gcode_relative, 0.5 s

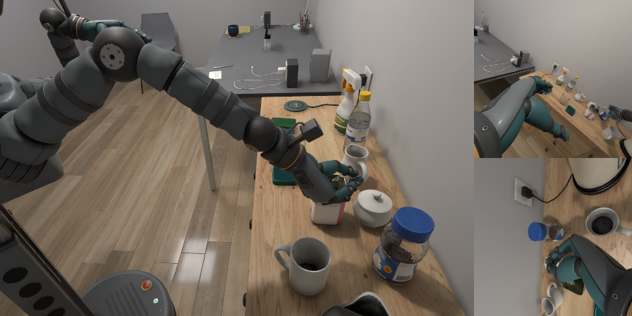R 562 -559 200, 94 -22 -28, -35 -58 -73, 0, tips 16 40 123, 23 50 125, 7 52 125, -10 43 56, -22 42 51. L 401 63 382, 16 -86 -49, -99 -15 -6, 96, tips 15 12 123, 21 -106 124, 4 -106 125, -13 -107 122, -28 -104 102. Camera 137 -755 590, 47 64 -61, 77 -63 -7

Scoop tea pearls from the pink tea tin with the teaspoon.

T1 G91 G1 X-1.4 Y6.2 Z-25.5 A-6.3 B2.8 C-0.6 S0.0
T2 G91 G1 X-0.1 Y-0.5 Z0.1
